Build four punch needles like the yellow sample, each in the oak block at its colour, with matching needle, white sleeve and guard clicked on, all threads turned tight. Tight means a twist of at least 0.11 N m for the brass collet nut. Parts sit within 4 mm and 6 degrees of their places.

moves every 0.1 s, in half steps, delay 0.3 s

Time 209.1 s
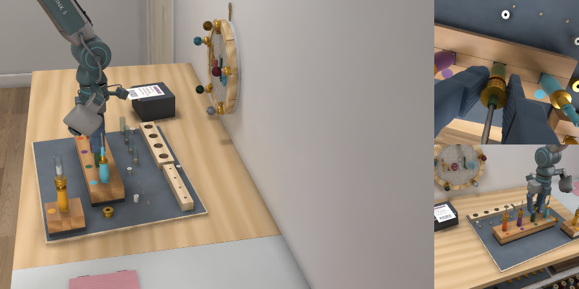C530 R434676538499600500529500404021e387533512

R489498495498586499500
R488498497498606499500
R488498499498614499500
R489498501498616499500
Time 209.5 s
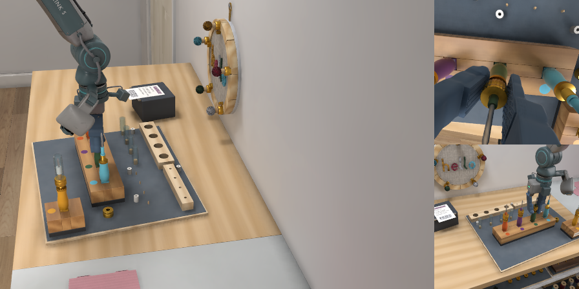C530 R433676539499600501500501400021e386532512

R489498503498616501500
R491498504499616502500
R492498506499616502500
R494498507499616502500
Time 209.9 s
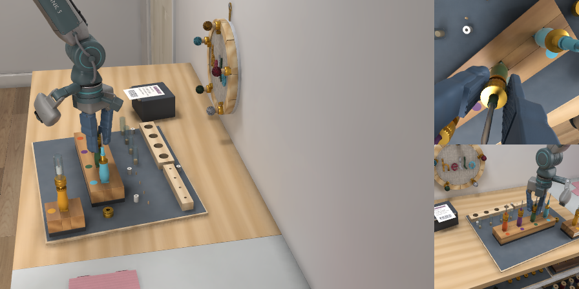C530 R431676540501600501426501433021e385532513

R496498507499616502500
R498498506501616502500
R500498506501616502500
R503498505501616502500
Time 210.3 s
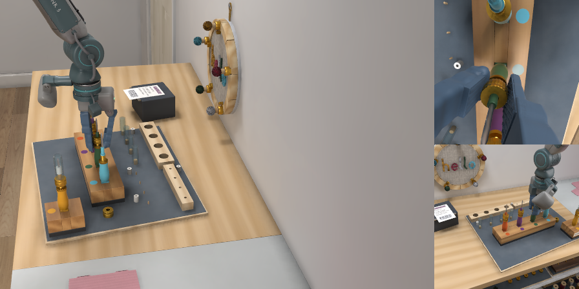C530 R431676541501600500400501500021e384532514

R503498503501616502500
R504500501502616501500
R506500502502616501500
R506500500502616501500
